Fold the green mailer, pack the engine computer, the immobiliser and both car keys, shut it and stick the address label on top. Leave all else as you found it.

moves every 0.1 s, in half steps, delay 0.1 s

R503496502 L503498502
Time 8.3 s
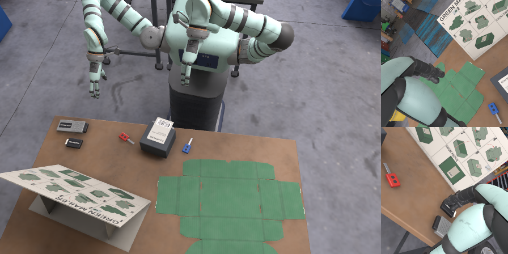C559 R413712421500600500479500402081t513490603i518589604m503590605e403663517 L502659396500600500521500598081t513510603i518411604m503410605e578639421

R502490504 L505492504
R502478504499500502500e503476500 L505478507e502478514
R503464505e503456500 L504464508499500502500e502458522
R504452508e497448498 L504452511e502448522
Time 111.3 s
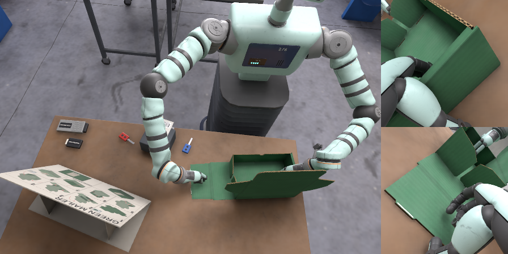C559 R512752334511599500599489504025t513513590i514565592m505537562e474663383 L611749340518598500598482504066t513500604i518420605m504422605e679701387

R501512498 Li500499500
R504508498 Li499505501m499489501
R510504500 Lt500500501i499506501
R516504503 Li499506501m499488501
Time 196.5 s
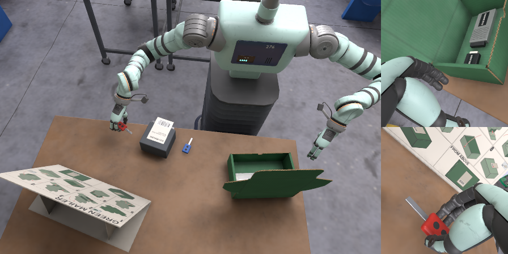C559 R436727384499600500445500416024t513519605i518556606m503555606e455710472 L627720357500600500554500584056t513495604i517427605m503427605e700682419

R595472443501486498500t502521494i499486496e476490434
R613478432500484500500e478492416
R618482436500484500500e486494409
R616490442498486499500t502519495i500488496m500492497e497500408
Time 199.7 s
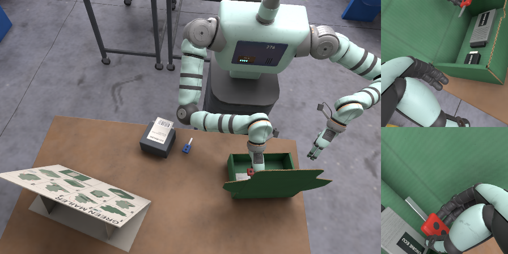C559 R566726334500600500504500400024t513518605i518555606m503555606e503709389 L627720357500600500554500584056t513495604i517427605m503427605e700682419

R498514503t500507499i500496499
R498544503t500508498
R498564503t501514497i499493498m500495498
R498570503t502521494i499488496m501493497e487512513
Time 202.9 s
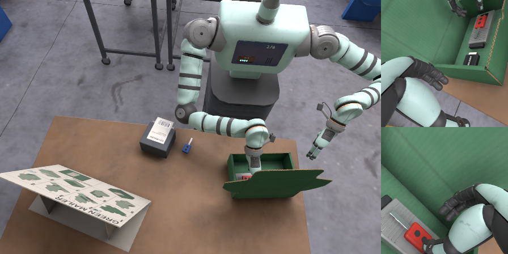C559 R566733335500600500504500400041t513513605i518566605m503566605e502712391 L624720357500600500556500583056t513495604i517427605m503427605e699683417

R431448516493476497500 L374496510500540500500
R399454524488466496500 L373498511500540500500
R389456524488460496500 L374496517500540500500e412540422
R390460519490460497500 L377496517499540502500e405536429
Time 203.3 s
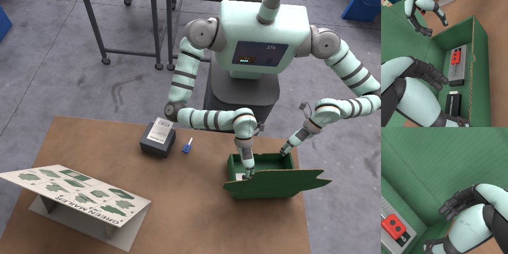C559 R554721337502600494519494402041t513513605i518566605m503566605e487709393 L599721359500600501578499563056t513495604i517427605m503427605e684693398

R392464513490462497500 L379498516499540502500e402526434
R391470508488462496500 L381500515499540502500e397518440
R391472502488462493500 L378500515500540503500e392512449
R389474498488464490500 L377500517500540503500e387508458
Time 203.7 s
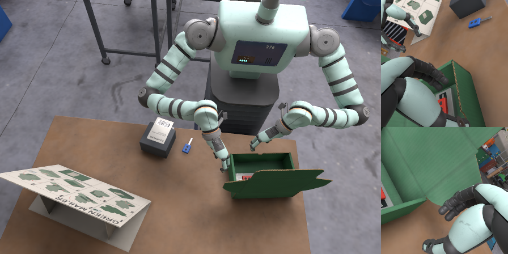C559 R530714339507599487547485413041t513513605i518566605m503566605e463704407 L572721362501600500593499537056t513495604i517427605m503427605e662698383

R385476493486466489500e449484570 L375500518499540502500e384504466
R388478487486468486500e468494553 L373500518499540502500e378498474
R388482482486468486500e482496532 L368500520500540503500e369492485
R388484477486468486500e497498507 L368502520500540503500e367488496
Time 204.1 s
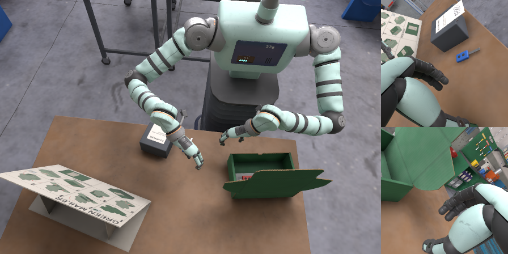C559 R506709338521596481566472430041t513513605i518566605m503566605e450699422 L544722365501600500600499506056t513495604i517427605m503427605e636698375

R389486472486468486500 L374504522500540503500e370482509
R418490478488476490500 L391510521498538503500
R463494491493488497500 L413518515498534503500e405474519
L437546511500526503500e429472515
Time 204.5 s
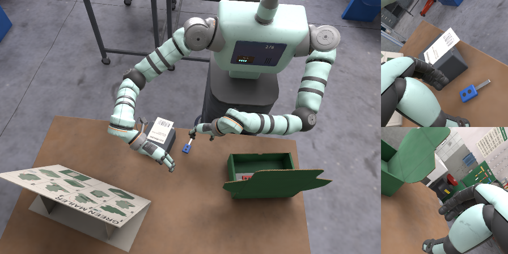C559 R483706332536590477575457450041t513513605i518566605m503566605e450698421 L516724370501600501597499475056t513495604i517427605m503427605e608694376

L455592508500520503500e445482517
L475592503499512504500e459494519
L493546497e481500511
hold
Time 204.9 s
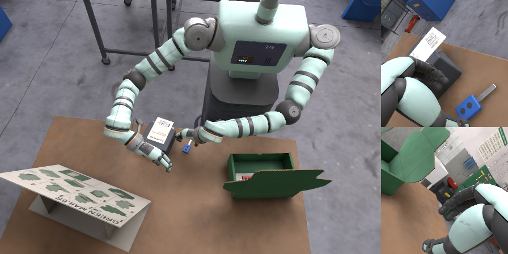C559 R482706332536590476576457451041t513513605i518566605m503566605e450698420 L505740372501600501591499459056t513495604i517427605m503427605e595690380

hold
hold
hold
hold
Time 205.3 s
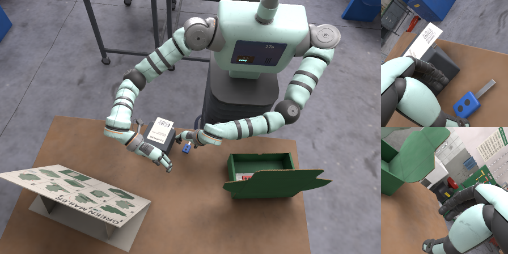C559 R482706332536590476576457451041t513513605i518566605m503566605e450698420 L505741371500600501591500460056t513495604i517427605m503427605e595690380

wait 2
L502514504t500494500i500506500m500506500e492502504
L502532507500502500500t500488500i500511500m500511500e489502507
L501536506t500488500i500512500m500512500e487500507
L502530504t500489500i500512500m500512500e487498507
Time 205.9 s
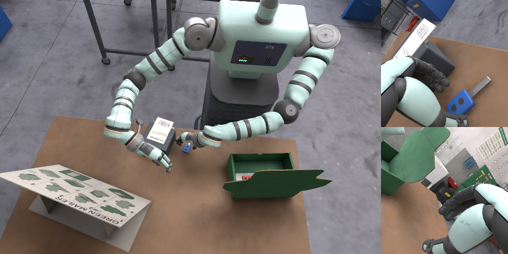C559 R482706332536590476576457451041t513513605i518566605m503566605e450698420 L504746372500600501591500459042t513488605i517434605m503434605e594690380

L503520502t500490500i500511500m500511500e489500507
L504512501t500492500i500505500m500505500e491500505
L503506502t500501500i500501500m500500499
Lt500494499i500504499m500501499
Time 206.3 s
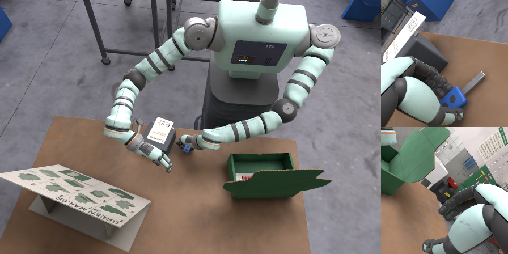C559 R482706332536590476576457451041t513513605i518566605m503566605e450698420 L504751372500600501591500459026t513481605i518442606m503443606e592690381

Lt501488496i500509497m500504498
Lt501484496i500510497m500505499
hold
Lt501484496i499511497m500507499
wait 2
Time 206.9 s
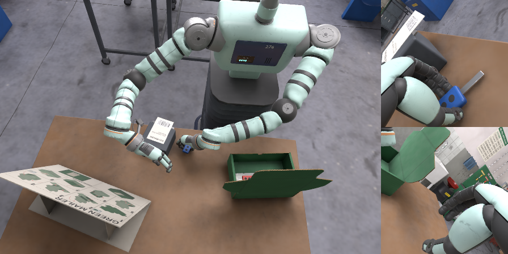C559 R482706332536590476576457451041t513513605i518566605m503566605e450698420 L504751372500600501591500459024t513480604i518444605m503443605e592690381

hold
L503496502
L503488502
L502472501e500478487
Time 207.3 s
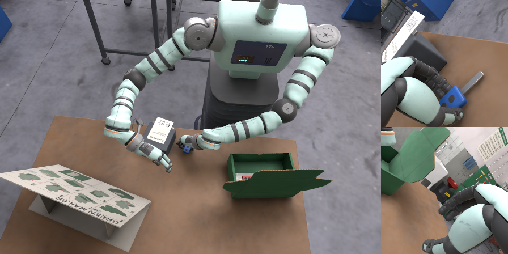C559 R482706332536590476576457451041t513513605i518566605m503566605e450698420 L504751372500600501591500459024t513480604i517444605m503444605e592690381

L502426501500496500500e511444468
L504386501500492500500e520422459
L504392501500486500500
L505422504500480500500
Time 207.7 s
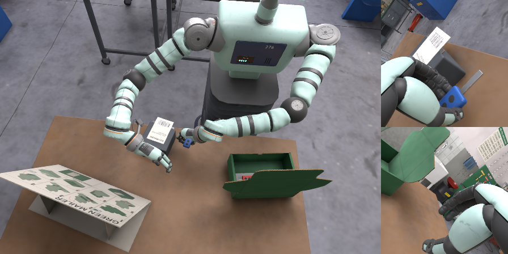C559 R482706332536590476576457451041t513513605i518566605m503566605e450698420 L504734372500600500593500463024t513480604i517444605m503444606e595679375

L510458500500464500500
L519482495500446500500
L533492491502438501500
L547494486502438501500
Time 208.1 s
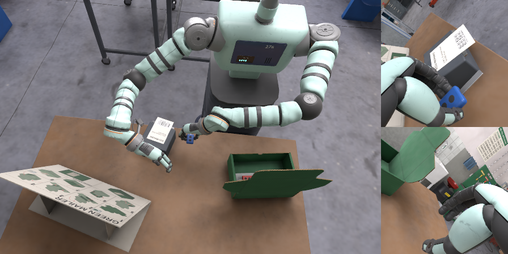C559 R482706332536590476576457451041t513513605i518566605m503566605e450698420 L507726371500600499600500494024t513480604i517444605m503444606e601666370

L562494480503438500500
L573494476501436498500
L585494471500436500500
L596496467500436500500
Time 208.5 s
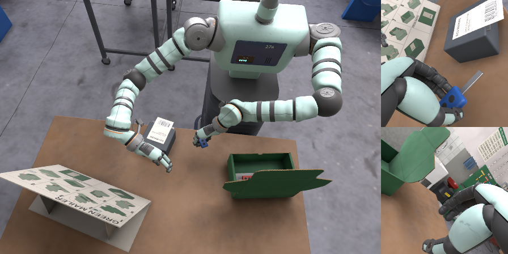C559 R482706332536590476576457451041t513513605i518566605m503566605e450698420 L521726365500600500591500541024t513480604i517444605m503444606e610655366

L608498461501436498500
L619498454501436498500
L631498451500436497500
L641498449500436497500
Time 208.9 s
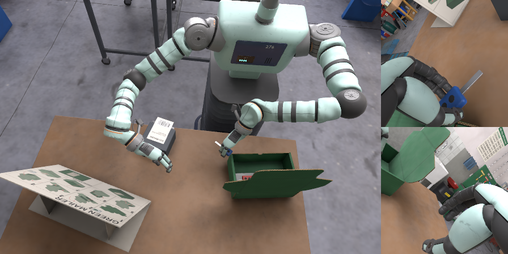C559 R482706332536590476576457451041t513513605i518566605m503566605e450698420 L545726356499600500562501578024t513480604i517444605m503444606e627654364

L652496445500436497500
L661498439501436498500e605482523
L672500435501436498500e605480533
L667498439501440496500
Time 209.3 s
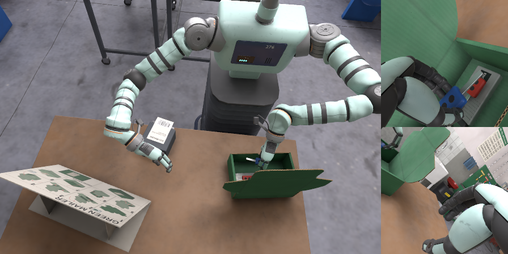C559 R482706332536590476576457451041t513513605i518566605m503566605e450698420 L579725343498600500519500598024t513480604i517444605m503444606e649651367

L607498463501462496500
L538498487
L507498498
hold
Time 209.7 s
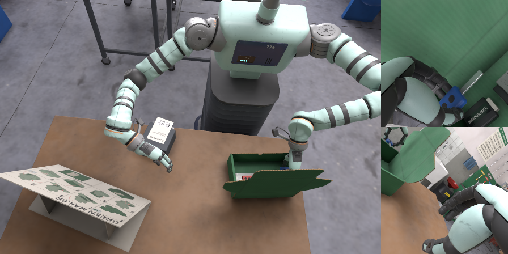C559 R482706332535590476576457451041t513513605i518566605m503566605e450698420 L597725336499600500497500600024t513480604i517444605m503444606e663648373

hold
hold
L503498502
hold
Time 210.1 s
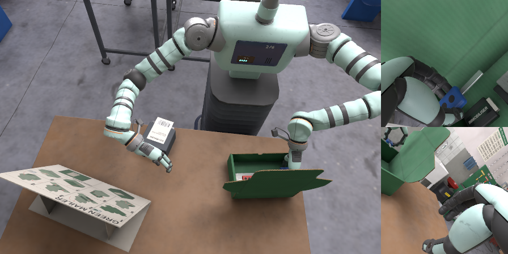C559 R482706332536590476576457451041t513513605i518566605m503566605e450698420 L597725336500600500497500600024t513480604i517444605m503444606e663648373

hold
L503532502
L503564502
L502574501
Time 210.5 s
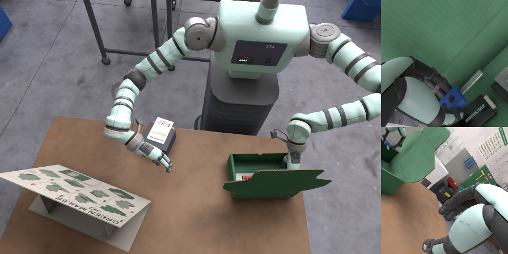C559 R482706332536590476576457451041t513513605i518566605m503566605e450698420 L597731336500600500497500600024t513480604i517444605m503444606e662651372

L502570501e486550492
L502554501e487538494
L500534503
L500518503
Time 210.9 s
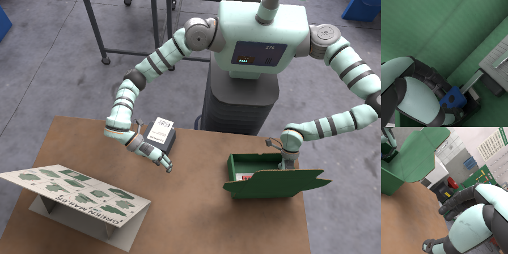C559 R482706332535590476576457451041t513513605i518566605m503566605e450698420 L597745336500600501497499600024t513480604i517444605m503444606e660661370

L502510504
L503502502
L502500501
hold
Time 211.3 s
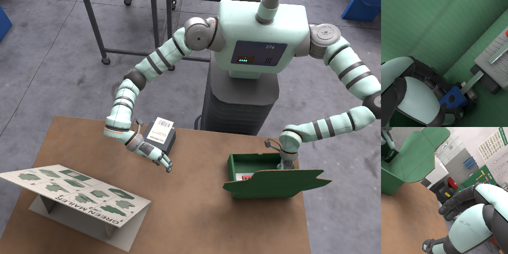C559 R482706332536590476576457451041t513513605i518566605m503566605e450698420 L597747336500600500497500600024t513480604i517444605m503444605e659664370

hold
Lt501487497i500507498m500504498
Lt500496499i500503499m500502499
Lt500501500i500499500m500499500
Lt500501500i500499500m500499500
Lt500501500i500498500m500498500
Lt500502500i500497500m500497500
Lt500505500i500493500m500492500
Lt500507500i500490500m500489500
Lt500504500i500489500m501489500
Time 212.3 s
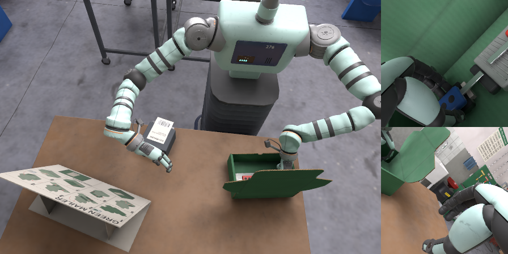C559 R482706332536590476576457451041t513513605i518566605m503566605e450698420 L597747336500600500497500600031t513484605i517441605m503440605e659664370

Lt500501500i501492500
Li501499500m500499500
Li500502500m500503500
L503494502
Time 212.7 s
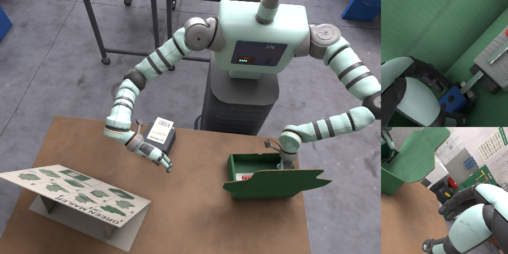C559 R482706332536590476576457451041t513513605i518566605m503566605e450698420 L597747336500600500497500600045t513488605i518431605m504430605e659664370

L503484502
L502468501
L502442501
L502422501
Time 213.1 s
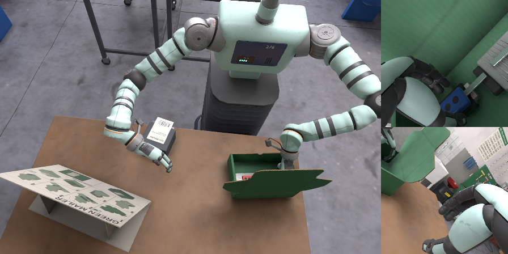C559 R482706332536590476576457451041t513513605i518566605m503566605e450698420 L597744336500600500497500600042t512488605i517433605m504433605e660662371

L500422503e506444505
L500432503
L502460501
L502486501
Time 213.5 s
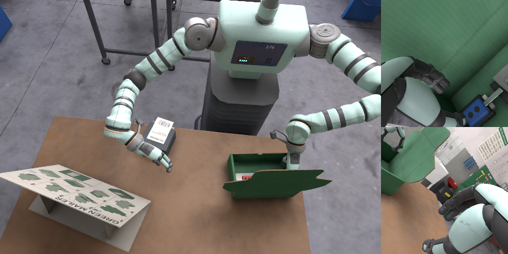C559 R482706332536590476576457451041t513513605i518566605m503566605e450698420 L597728336500600500497500600042t512488605i517433605m504433605e662650372

L502496501
hold
R508498499501498498500t500502500i500497500m500497500 L499496507499504502500t500498500i500502500m500502500
R542506483502492494500t500504500i500495500m500495500 L490488535496528502500t500495500i500504500m500504500
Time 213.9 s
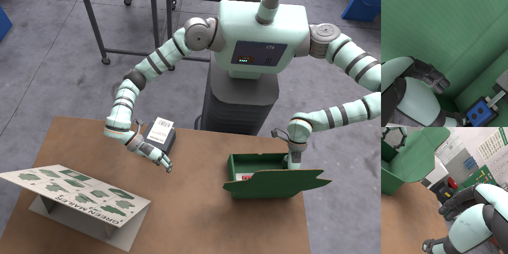C559 R482706332536590476576457451041t513513605i518566605m503566605e450698420 L597727336500600500497500600042t512488605i517433605m504433605e663649372

R579516466503484490500t500504500m500495500 L482480565495552503500i500504500m500504500
R595520458502478488500t500504500i500495500m500495500 L479480571493564505500t500495500i500504500m500504500
R599520456502478488500t500504500i500496500m500495500 L480484566493566505500t500496500i500504500m500504500e538496526
R598520458503478487500t500504500i500496500m500495500 L482488557493566505500t500496500i500504501m500504501e538492526
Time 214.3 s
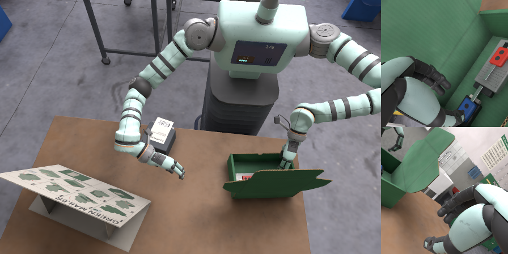C559 R496710325544588483578453459032t513517605i518561605m503561605e458700410 L593724347498600497529504596033t513483605i517437605m504438605e669649376

R595518458503480487500t500505500i500496500m500495500 L485490547493568505500t500496500i500504501m500504501e533494526
R596520457502480488500t500505500i500496500m500495500 L490494538493568505500t500496500i500504500m500505500e531488525
R596520457502480488500t500505500i500496500m500495500 L494498526492564507500t500495500i500507500m500506500e521482519
R595522455502480488500t500505500i500496500m500495500 L497522516495552506500t500495500i500507500m500506500e506498505
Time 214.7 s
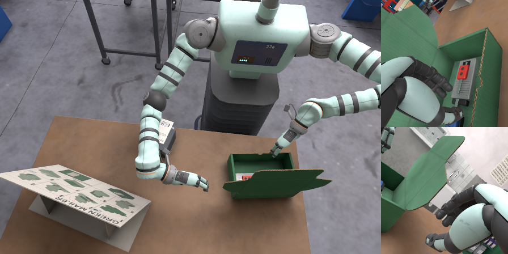C559 R518715315555583494579446471021t513522605i518556605m503555605e474700394 L590722357492599493571510569024t513479605i517442606m504443606e676647382

R589518459502480488500t500505500i500496500m500495500 L499540507498538503500t500495500m500506500e495516493
R556510478501488493500t500505500i500496500m500495500 L500528503499520502500t500495500i500507500m500506500
R518500497t500505500i500495500m500495500 L500508503t500495500i500507500m500506500
R499496504t500505500i500495500m500495500 Lt500495500i500507500m500506500
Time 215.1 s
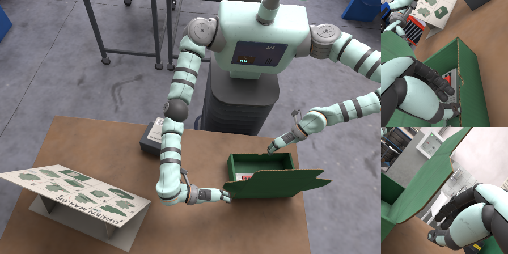C559 R536719307562578503577440481010t513527605i518551605m503549605e493692380 L589728358487599494588514546011t513473605i517449606m504450606e677648382

Rt500505500i500495500m500495500 L498496506500500500500t500495499i500507499m500506499
Rt500505500i500495500m500496500 Lt500495500m500505499
Rt500505500i500495500 Lt500495500
Rt500506498i500496499m500498499 Lt500496500
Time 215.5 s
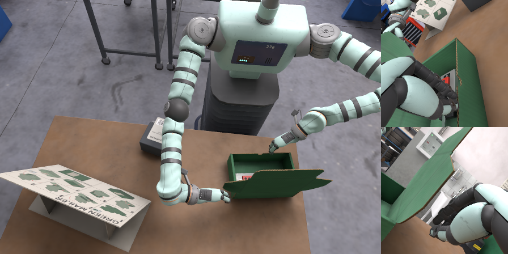C559 R536719307562579503578440481000t513533605i518546605m503543606e493692380 L589728359487599494588514545000t513468604i517457606m504457605e677649382

R501496506t501518492i499488495m501494497 L497498500t500497499i500503499m500501500
Rt504530483i498480489m501490494 Lt500495498i500504499m500502500
Rt503524488i498483492m501492496
Rt502514494i499489495m500496498
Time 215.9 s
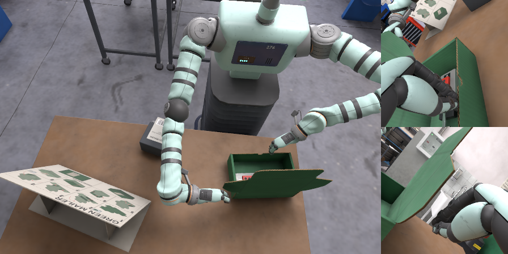C559 R536719307562579503578440481000t512539603i518543605m504540604e493692380 L589728358487599494588514545000t513466605i518457606m504458605e677649382

Rt501504498i499495498m499499500
Rt500498500i499499500m498501501
Ri499499500
Rt500500499
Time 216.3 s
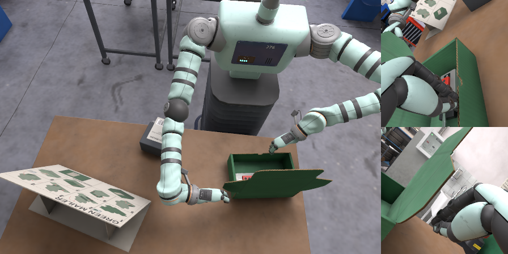C559 R536719307562579503578440481000t512538603i518544606m503541605e493692380 L589728359487599494588514545000t512466604i518458605m504459605e677649382

Ri500498499
hold
hold
hold
Rm501500500
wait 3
Rm500499499
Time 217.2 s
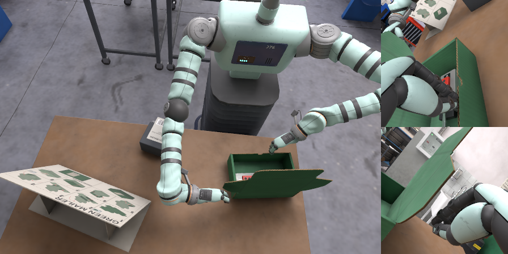C559 R536719307562579503578440481000t512537603i519544606m504540605e493692380 L589728359487599494588514545000t512466605i518458605m504459605e677649382

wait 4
Lt500496499
hold
Li500502499
hold
Lt501497498m500500499
Lt501497499
Ri499498499 Lt501496499
Lt501495499
R505496507 L499502502
R514494511t500502500 L498512503m500501500
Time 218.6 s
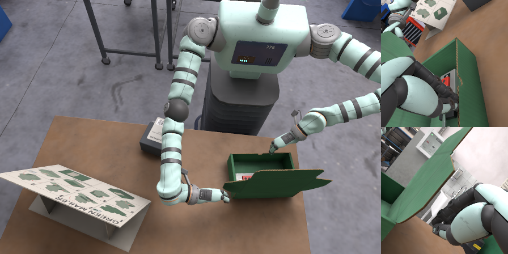C559 R536719307562579503578440481000t512537603i518544605m504540605e493692380 L589728359487599494588514545000t512467605i518460605m504459604e677649382

R520496516 L498518503
R519496521 L499516502t500495498
R512498527498502499500 L499516502t501495498
R498498534497506500500 Lt502490496i500504498m500503499
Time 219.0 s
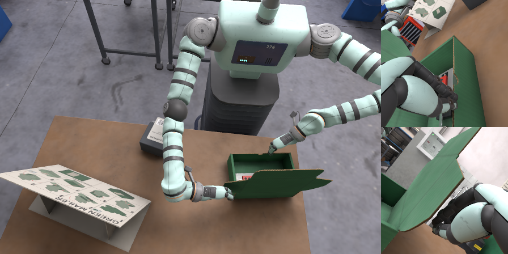C559 R540719310561579502578440481000t512537603i518544605m504541605e491697383 L589731359487599493588514545000t511466604i518460605m503459605e677651381

R490500541494510501500 L498514499t503485494i499508496m500505497
R494500546493512499500
R502498548490514500500t500505498i500495498m500499499
R512498548490516500500t502520490i499485493m500493496 Lt504486495
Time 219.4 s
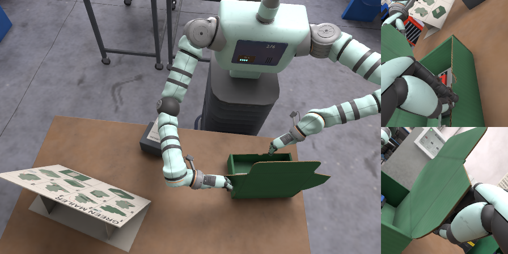C559 R539719319560580495577440478000t512537603i518544605m504541605e483708394 L589731359487599493588514545000t510463603i518462604m503458605e677652381

R525498546490518500500t505533479i498477486m501489493 Lt504486495i498508496
R534498540491518498500t507535476i498475485m502488493
R541498532491518498500i500475485
R545500523490520500500t508531478i498479487
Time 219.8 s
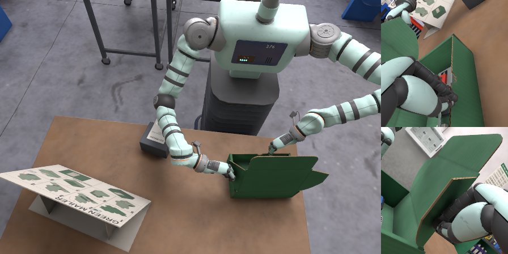C559 R544719328558579480574439472000t510541602i517539603m502540604e480717407 L589731359488599493588514546000t510462603i517461604m502458605e677652381

R548500513488520503500
R550500502488520503500t506526482i499484490m502490494
R551500494488518503500t504519488i499488493m502493496
R545498485489512504500t502512493i500493497m501496498
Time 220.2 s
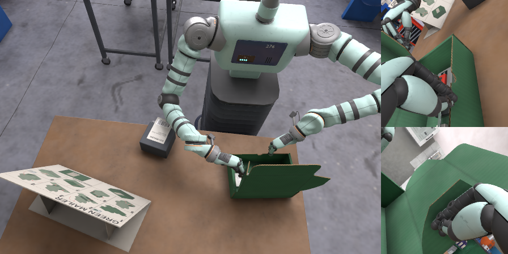C559 R553719331553577464570437466000t511543601i518538603m503539604e484724414 L589731359488599493588514546000t510461603i517461604m502458605e677652381

R539498477492506507500t501504497i502498500m501498499
R531498474495506506500t500496500i501503502m501501501
R522498472496508505500t498492502i500506502m500503501
R517498473496506505500t498494502i499503501m500502501
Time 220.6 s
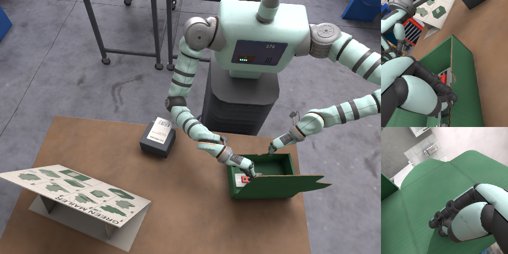C559 R561719326547577456570437465000t512544600i521539604m503539604e492725411 L589731359487599493588514545000t510461603i517461604m502457605e676652381

R510500475499504504500
R505498478i501502500
R504498483t498495501
Rt497495501
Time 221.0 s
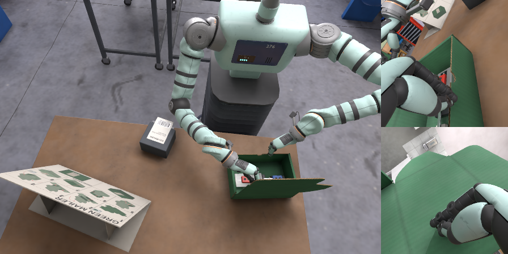C559 R564719321543577454570439463000t512543600i520540605m503539604e495724407 L589731359487599493588514545000t510461603i517461604m502457605e676652381

R500498497
Ri501503501
hold
Rt496495501i502503501
Ri502503501
hold
Rt496495501
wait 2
